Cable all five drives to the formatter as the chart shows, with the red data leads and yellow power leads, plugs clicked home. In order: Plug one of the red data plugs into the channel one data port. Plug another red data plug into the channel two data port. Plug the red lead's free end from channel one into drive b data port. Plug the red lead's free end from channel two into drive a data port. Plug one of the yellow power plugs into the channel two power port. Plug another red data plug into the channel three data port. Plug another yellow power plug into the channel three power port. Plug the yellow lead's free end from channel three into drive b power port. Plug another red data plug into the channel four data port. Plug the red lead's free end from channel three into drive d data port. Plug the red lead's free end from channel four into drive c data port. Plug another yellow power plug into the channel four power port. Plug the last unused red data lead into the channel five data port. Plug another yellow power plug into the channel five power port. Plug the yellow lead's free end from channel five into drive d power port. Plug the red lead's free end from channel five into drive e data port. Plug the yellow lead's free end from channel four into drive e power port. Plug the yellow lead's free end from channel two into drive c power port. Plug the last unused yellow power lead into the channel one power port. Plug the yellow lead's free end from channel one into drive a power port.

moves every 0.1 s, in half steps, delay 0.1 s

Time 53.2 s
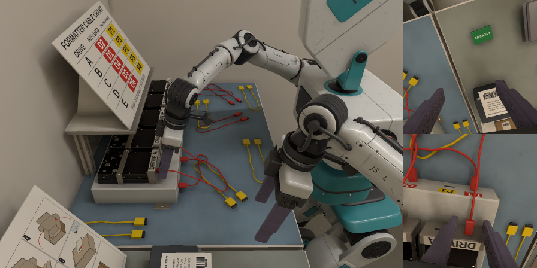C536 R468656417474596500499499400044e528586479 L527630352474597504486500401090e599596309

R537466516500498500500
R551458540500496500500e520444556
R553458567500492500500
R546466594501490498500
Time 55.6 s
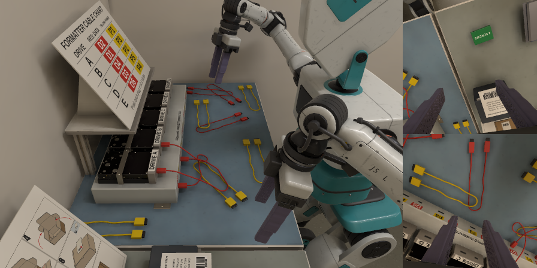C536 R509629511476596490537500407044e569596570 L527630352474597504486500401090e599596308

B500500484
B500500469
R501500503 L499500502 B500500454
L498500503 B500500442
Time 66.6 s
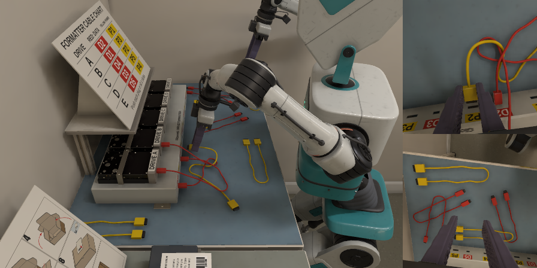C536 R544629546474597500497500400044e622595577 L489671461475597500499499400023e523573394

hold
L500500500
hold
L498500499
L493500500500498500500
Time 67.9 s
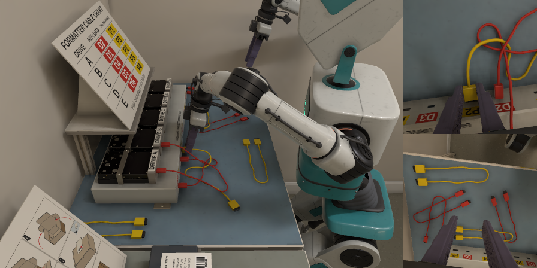C536 R544629546474596500497500400044e622595577 L484672461476597499501499400023e519578395

hold
L489500498
L497500498e499502495
L498500499e497504493
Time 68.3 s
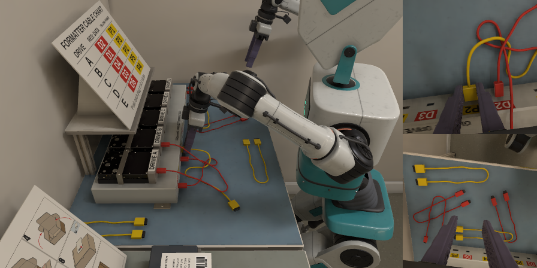C536 R544629546474596500497500400044e622595577 L483672461475597499501500400023e518579394

hold
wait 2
L500500500
hold
L503500499
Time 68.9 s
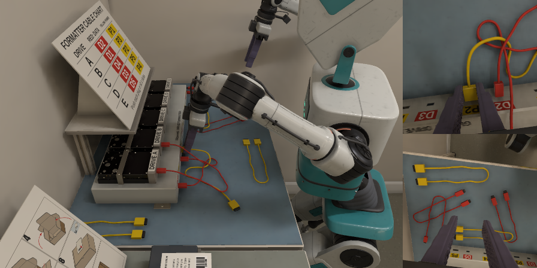C536 R544629546474597500497500400044e622595577 L483672461474597500501500400023e518580393

L505500499
hold
hold
L505500499499500497521
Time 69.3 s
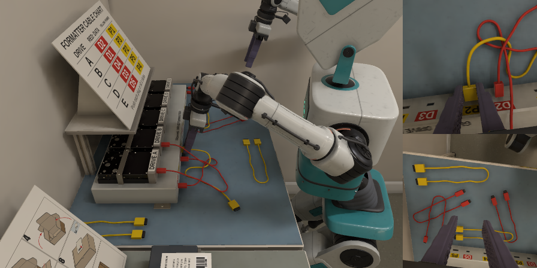C536 R544629546474597500497500400044e622595577 L483672461473596500501500400023e518580393

hold
hold
hold
hold
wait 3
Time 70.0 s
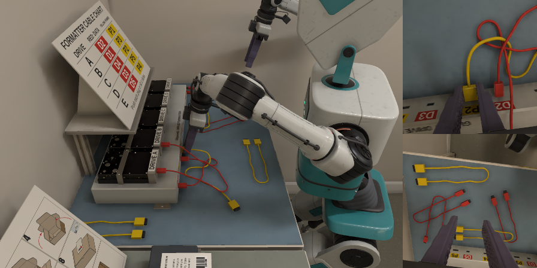C536 R544629546474597500497500400044e622595577 L483672461473596500501500400023e518580393

L502498501500500500500
hold
R499502497500494500479 L502490501
R499506495500480500500 L504472500
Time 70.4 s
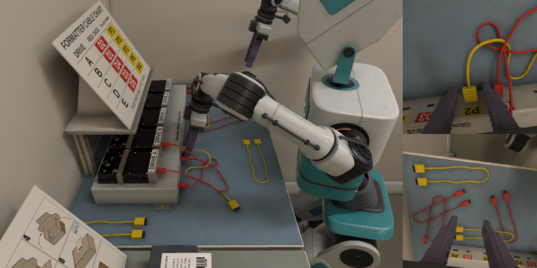C536 R544629546474597500497500400044e622595577 L483672461474597500501500400044e518580393

R499512490500462500500 L507446500
R499516486500446500500 L513422498e523468488
R499520483500436500500 L517410487500502500500e527462474
R498522480500428500500 L519410465500508500500e528466449
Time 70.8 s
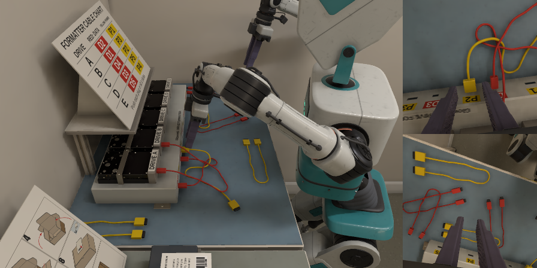C536 R543632544475597494524500403023e622598578 L485661461474596500501500400044e521575391

R497522477500424500500 L520426437500516500500e527476421
R497522477500424500500 L519450411498522499500e526490396
R497522477500424500500 L519464397498524499500e527506383
R497524477502422501500 L519470392499524497500e532518379
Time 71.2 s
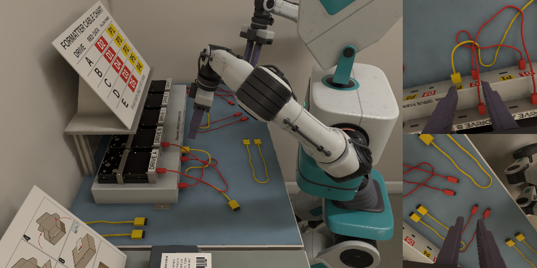C536 R543636540482597481572499430023e620599578 L489645448473596503490500401044e527570374

R496524479502422501500 L520472390499524497500e538528383
R496522479500424500500 L520472390498526499500e542538389
R496522479500424500500 L519470392498526499500e544546398
R497524477499424502500 L519470392498526499500
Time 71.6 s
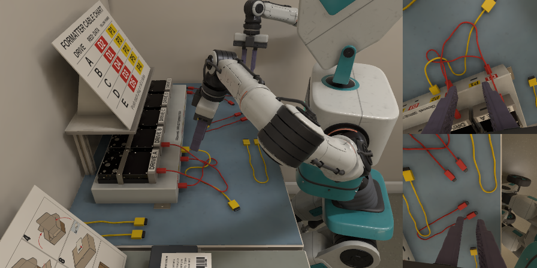C536 R542642535496597475598499482023e612598578 L493638425474596508471501404044e535576348

R497524477499424502500 L518472394498524499500e536570419
R498524480500424500500 L516474400497522498500e531570434
R496522479502422501500 L513478417497518498500e528554454
R498522480500422500500e452490483 L510484438498514499500e523534470
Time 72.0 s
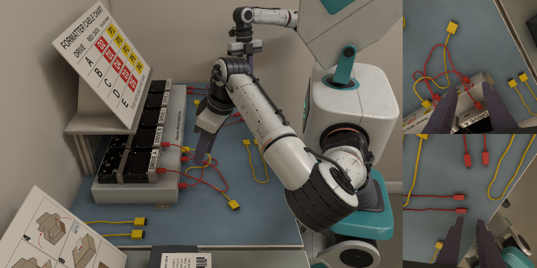C536 R542647530511596476592499539023e602596576 L497632402477596513454501411044e544590329

R498522480499424502500e452492483 L507490462498508499500
R496524479499424502500e450498482 L503496483
R496524479500424500500e453500481
R496524479500424500500e456498480 L498502499498500499500
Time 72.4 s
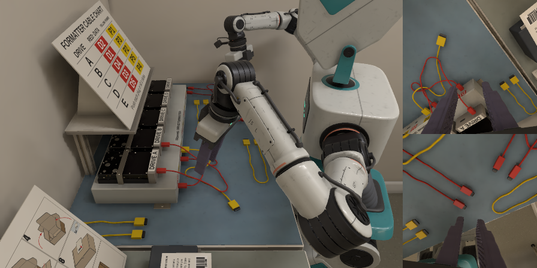C536 R541651526521597484561500579023e591595572 L499629393478596515448501415044e548596324

R497524477499424502500e459500479
R499522478499424502500e461500479 L500500500
R498522480500426500500
R498522480500430500500
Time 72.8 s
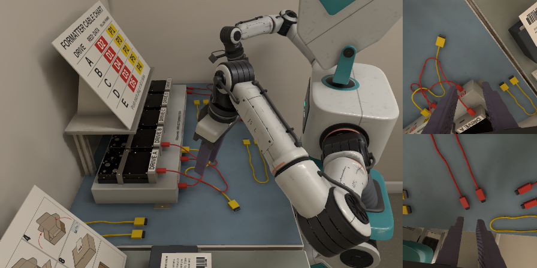C536 R540657521526597500500500600023e582594567 L498629393478597514448500415044e547596325

R497518482500442500500
R498512487499456502500
R500508493499474502500
R499504497500490500500
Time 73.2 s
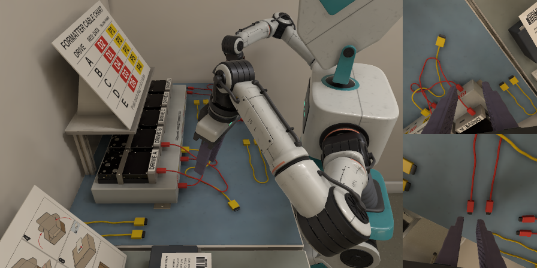C536 R540661517523597511457500590023e576596564 L498629393478597514448500415044e547596325

hold
hold
hold
R500518500e502500501
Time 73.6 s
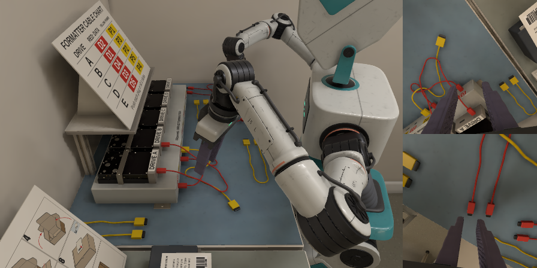C536 R540661517523597513453500588023e575596564 L498629393478597514448500415044e547596325

R500538500
R502556501500502500500
R502566501
R502558501500502500500
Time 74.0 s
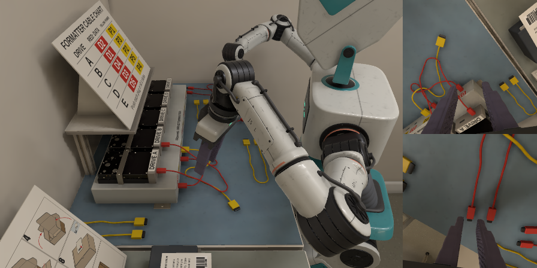C536 R540668517523597512454500589023e574599564 L498629393478597514448500415044e547596325

R499542502
R500522500
hold
hold
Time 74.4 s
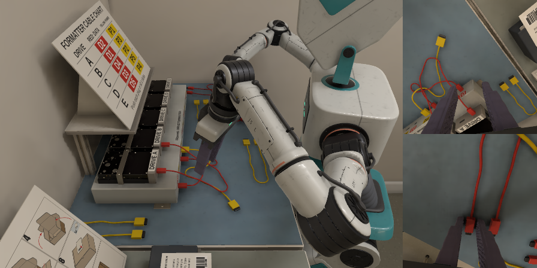C536 R540678517523596512454500589023e573603565 L498629393478597514448500415044e547596325

R500500500500500500477
hold
hold
hold
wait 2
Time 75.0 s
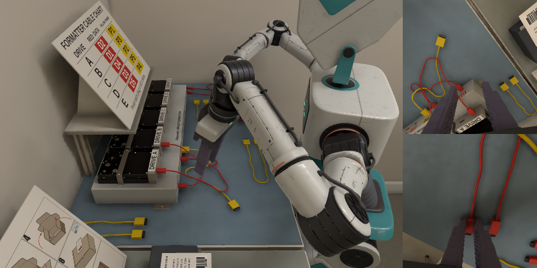C536 R540678517523596512454500589015e573603565 L498629393478597514448500415044e547596325

hold
hold
R498480499e502484497
R497458498500504500500e507474497
R491442492500522500500e504472493 L500500500
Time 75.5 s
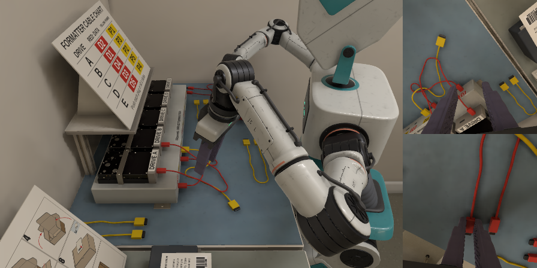C536 R540676517523596512454500589014e573602565 L498629393478597514448500415044e547596325

R481440486500542500500e497474489
R471462478500560500500e491482488
R469486474500572500500e488492488
R467500473500576500500e491500492
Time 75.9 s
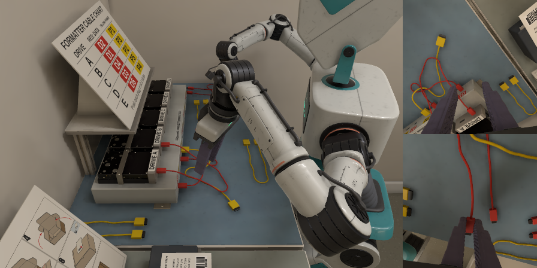C536 R535665513526597503489500599014e573597563 L498629393478597514448500415044e547595325

R466500472500576500500e494498494
R466500472500576500500e498496496
R466500472499576502500e501494498
R466500472499576502500e503494499
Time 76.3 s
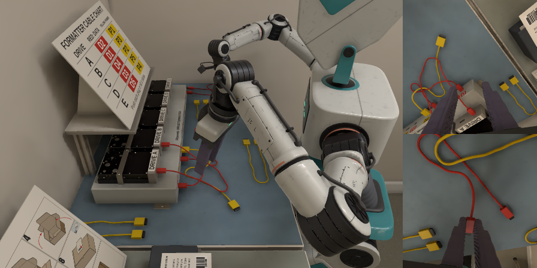C536 R528665507524596488545500589014e571596561 L498629393478597514448500415044e547596325

R464500474500576500500e503494499
R464498474500576500500e504490498
R464498474500576500500e505486499
R466500472500578500500e507484497
